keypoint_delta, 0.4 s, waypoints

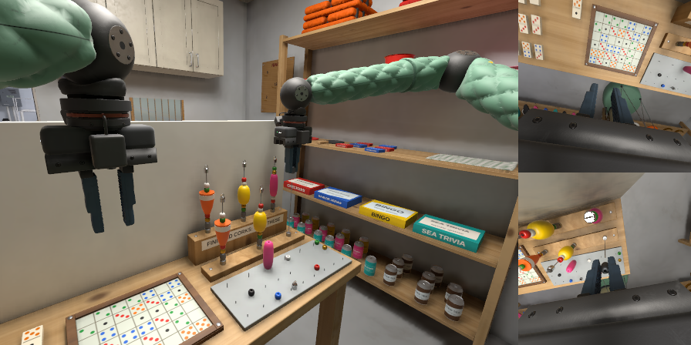R 100 163 704, 0 100 0, 77 0 64, 13. L -189 144 299, 0 100 0, 77 0 63, 24. Camera 401, 1 25 97, 100 -3 0

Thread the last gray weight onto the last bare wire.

R500508500511499508490499491 L501500500499500500499499500
